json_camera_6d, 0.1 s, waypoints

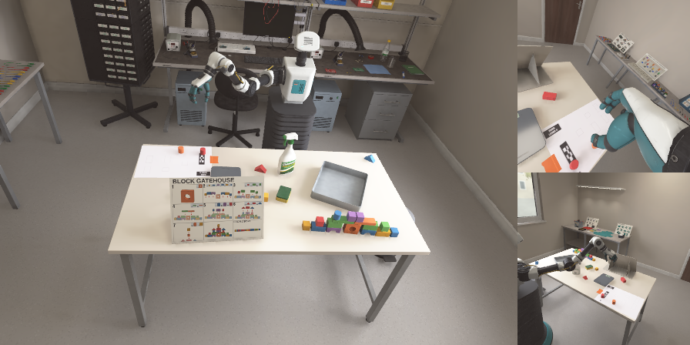R -305 -376 1767, -8 88 47, -80 22 -55, 51, tips 15 14 125, 24 80 125, 6 80 125, -10 40 66, -21 39 59. Base. Camera 1256, 10 -77 -63
{"arm": {"position": [-0.305, -0.376, 1.767], "rotation": [0.590, 0.421, -0.689, -0.803, 0.221, -0.553], "gripper": 0.051, "thumb": [0.015, 0.014, 0.125], "index": [0.024, 0.080, 0.125], "middle": [0.006, 0.080, 0.125], "ring": [-0.010, 0.040, 0.066], "little": [-0.021, 0.039, 0.059]}, "base": [0.000, 0.000, 0.000]}

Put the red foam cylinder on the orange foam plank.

{"arm": {"position": [-0.307, -0.362, 1.784], "rotation": [0.593, 0.415, -0.690, -0.802, 0.224, -0.554], "gripper": 0.051, "thumb": [0.015, 0.013, 0.124], "index": [0.024, 0.081, 0.125], "middle": [0.006, 0.080, 0.125], "ring": [-0.010, 0.040, 0.067], "little": [-0.022, 0.039, 0.060]}, "base": [-0.001, 0.000, -0.002]}
